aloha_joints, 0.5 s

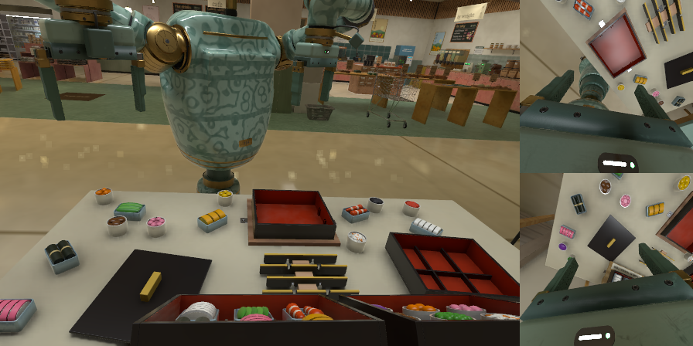R joints 28 118 -17 115 148 -102 46, 317 -475 337, 0 0 -100, 0 100 0, 110. L joints 123 7 -98 91 148 -103 113, 411 -32 334, 0 0 -100, 0 -100 0, 110. Torso joints 358. Base. Camera 811 -620 447, -62 66 -42, 70 71 7
[2.140, 0.116, -1.718, 1.584, 2.592, -1.792, 1.974, 1.00, 0.485, 2.066, -0.305, 2.011, 2.591, -1.788, 0.807, 1.00, 0.358, 0.000, 0.000, 0.000]

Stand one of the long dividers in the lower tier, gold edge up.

[2.142, 0.125, -1.716, 1.597, 2.590, -1.790, 1.976, 1.00, 0.490, 2.072, -0.304, 2.021, 2.593, -1.785, 0.812, 1.00, 0.358, 0.036, -0.067, 0.116]
